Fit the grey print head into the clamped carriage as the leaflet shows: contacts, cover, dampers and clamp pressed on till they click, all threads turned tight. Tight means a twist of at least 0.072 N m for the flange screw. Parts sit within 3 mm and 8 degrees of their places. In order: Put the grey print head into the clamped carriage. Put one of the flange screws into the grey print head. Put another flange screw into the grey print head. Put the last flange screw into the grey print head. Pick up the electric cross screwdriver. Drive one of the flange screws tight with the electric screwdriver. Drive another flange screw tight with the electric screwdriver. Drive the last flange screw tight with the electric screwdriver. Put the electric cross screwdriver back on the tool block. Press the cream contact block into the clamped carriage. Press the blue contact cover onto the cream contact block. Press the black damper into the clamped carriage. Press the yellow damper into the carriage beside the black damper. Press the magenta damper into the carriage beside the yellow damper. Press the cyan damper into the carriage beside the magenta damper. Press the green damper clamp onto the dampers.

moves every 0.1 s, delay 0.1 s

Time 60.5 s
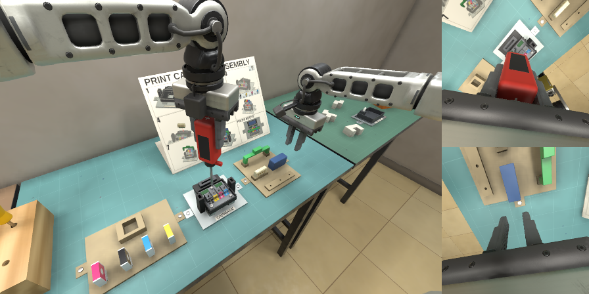C540 R557601361500600500445500584026e599537303 L494569325501600502589500454042e436513281

hold
hold
hold
hold
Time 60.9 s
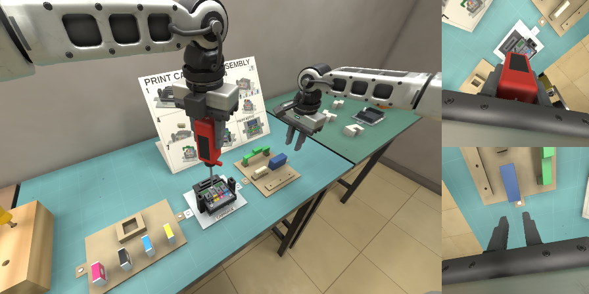C540 R557601361500600500445500584026e599537303 L494569325501600502589500455042e436513281

hold
hold
hold
hold
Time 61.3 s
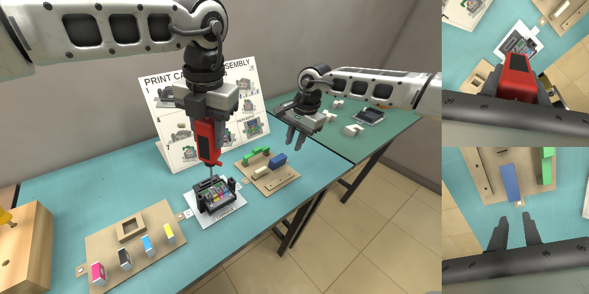C540 R557601361500600500445500584026e599537303 L494569325501600502589500455042e436513281

hold
hold
hold
hold
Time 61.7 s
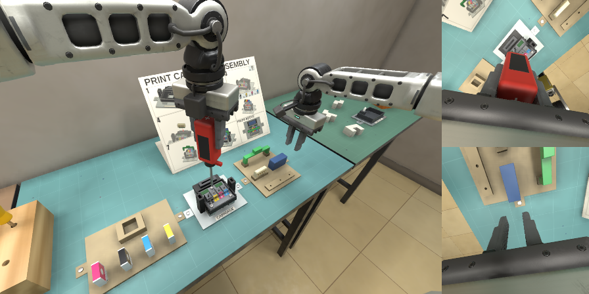C540 R557601361500600500445500584026e599537303 L494569325501600502589500455042e436513281

hold
hold
hold
hold
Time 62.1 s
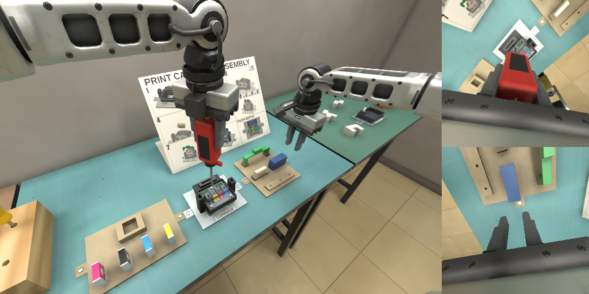C540 R557601361500600500445500584026e599537303 L494569325501600501589500455042e436513281

hold
hold
hold
hold
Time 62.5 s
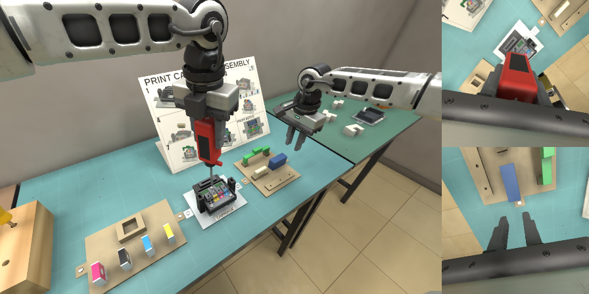C540 R557601361500600500445500584026e599537303 L494569325501600502589500455042e436513281

hold
hold
hold
hold
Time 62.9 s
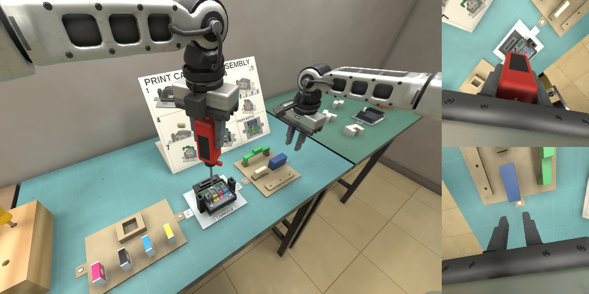C540 R557601361500600500445500584026e599537303 L494569325501600502589500455042e436513281

hold
hold
hold
hold
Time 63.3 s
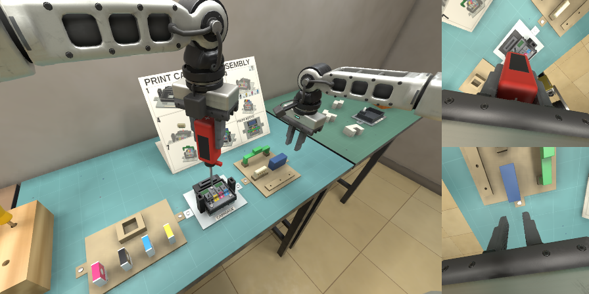C540 R557601361500600500445500584026e599537303 L494569325501600502589500455042e436513281

hold
hold
hold
hold
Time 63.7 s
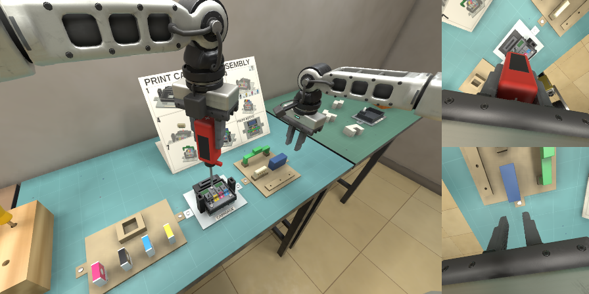C540 R557601361500600500445500584026e599537303 L494569325501600502589500455042e436513281

hold
hold
hold
hold
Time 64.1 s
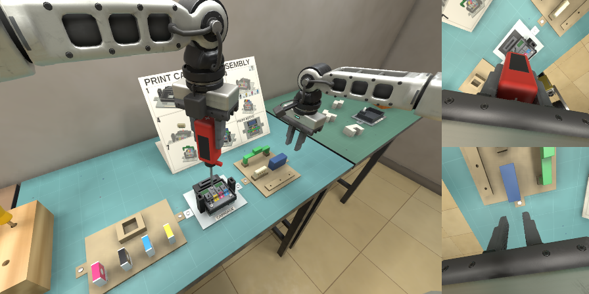C540 R557601361500600500445500584026e599537303 L494569325501600501589500455042e436513281

hold
hold
hold
hold
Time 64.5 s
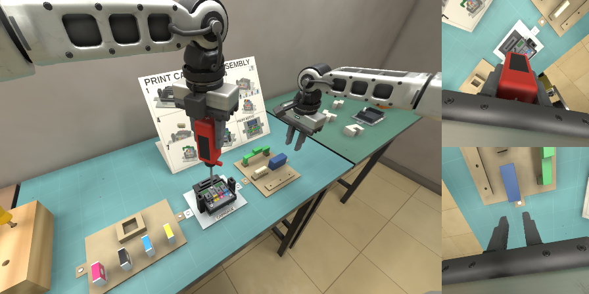C540 R557601361500600500445500584026e599537303 L494569325501600502589500455042e436513281

hold
hold
hold
hold
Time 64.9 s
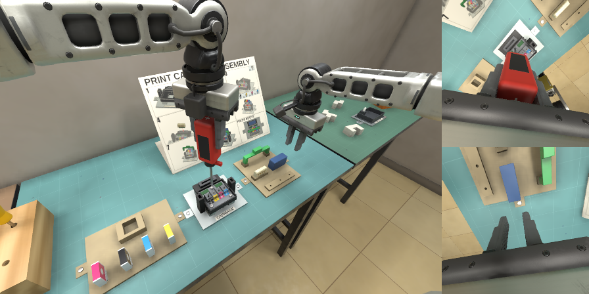C540 R557601361500600500445500584026e599537303 L494569325501600502589500455042e436513281

hold
hold
hold
hold
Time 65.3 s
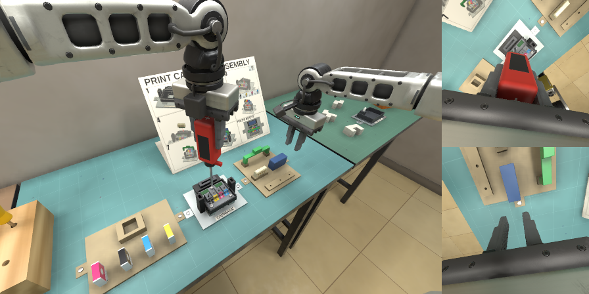C540 R557601361500600500445500584026e599537303 L494569325501600502589500455042e436513281

hold
hold
hold
hold
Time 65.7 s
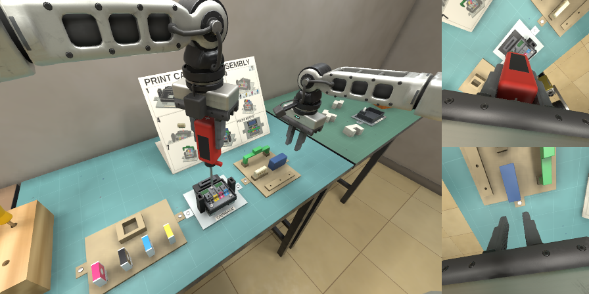C540 R557601361500600500445500584026e599537303 L494569325501600502589500455042e436513281

hold
hold
hold
hold
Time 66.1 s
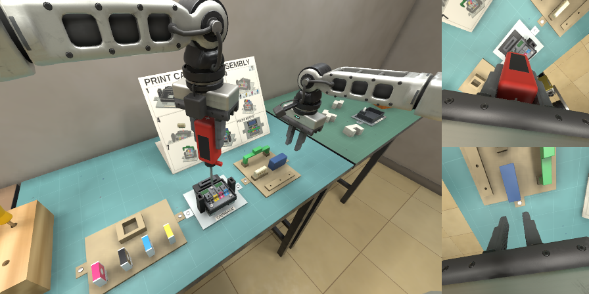C540 R557601361500600500445500584026e599537303 L494569325501600502589500455042e436513281

hold
hold
hold
hold
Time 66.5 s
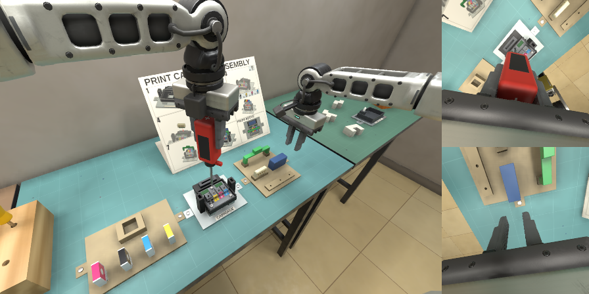C540 R557601361500600500445500584026e599537303 L494569325501600502589500454042e436513281

hold
hold
hold
hold
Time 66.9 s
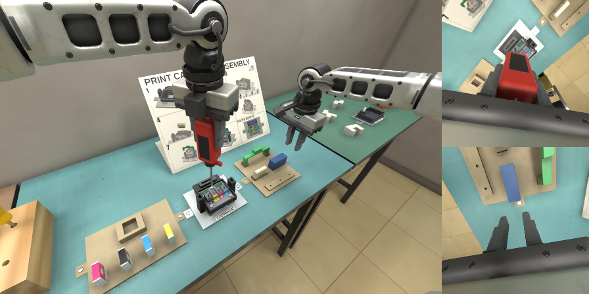C540 R557601361500600500445500584026e599537303 L494569325501600502589500455042e436513281

hold
hold
hold
hold
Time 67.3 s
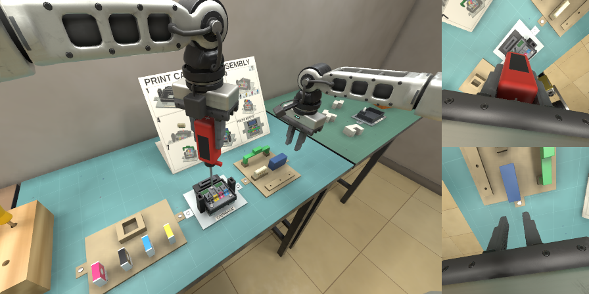C540 R557601361500600500445500584026e599537303 L494569325501600502589500455042e436513281

hold
hold
hold
hold
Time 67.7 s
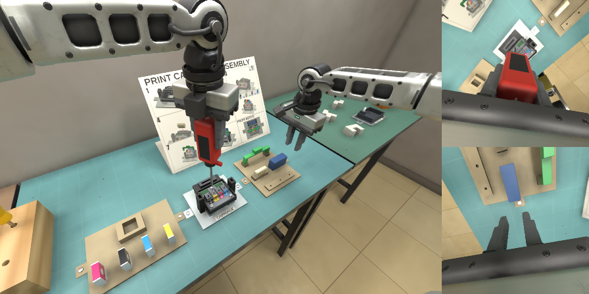C540 R557601361500600500445500584026e599537303 L494569325501600501589500455042e436513281

hold
hold
L500504500
L500500500
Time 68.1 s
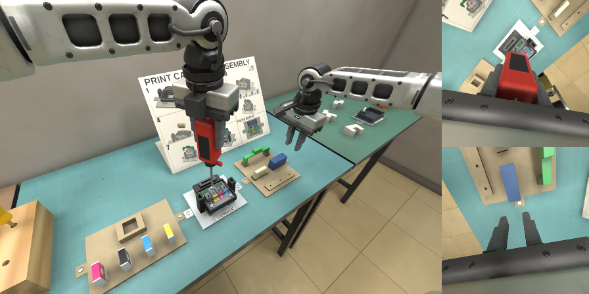C540 R557601361500600500445500584026e599537303 L494569325501600501589500454042e436513281

L500495500
L500492499
L500493499
hold
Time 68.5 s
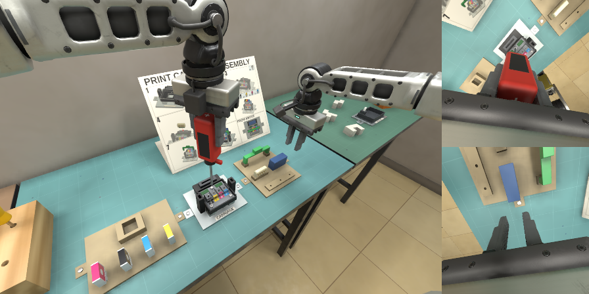C541 R557601361500600500445500584026e599537303 L494567325501600501589500454042e436512280

hold
L500500500500500501500
L500502500499501501500
L500503500
L500503500
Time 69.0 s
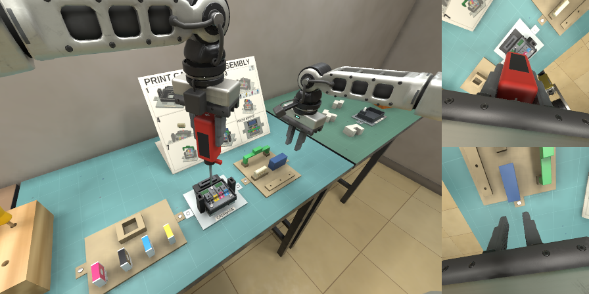C541 R557601361500600500445500584026e599537303 L494568325500600500589500454042e437513280

hold
L501500500
hold
hold
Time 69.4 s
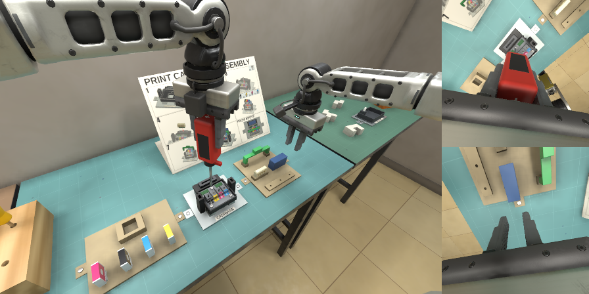C541 R557602361500600500445500584026e599537303 L494569325500600500589500454042e437513280

L500501499
L500502499
L500503500
L500503500
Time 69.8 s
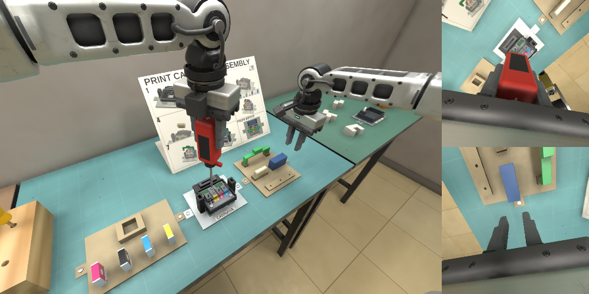C541 R557602361500600500445500584026e599537303 L494570325500600500589500454042e437514281

L500504500
L500506500
L500507500
hold
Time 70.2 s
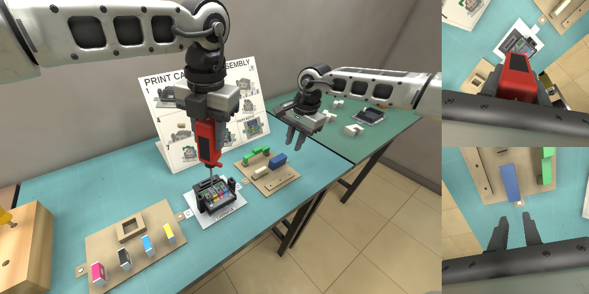C540 R557602361500600500445500584026e599537303 L494570325500600500589500454042e437514281

hold
hold
hold
hold
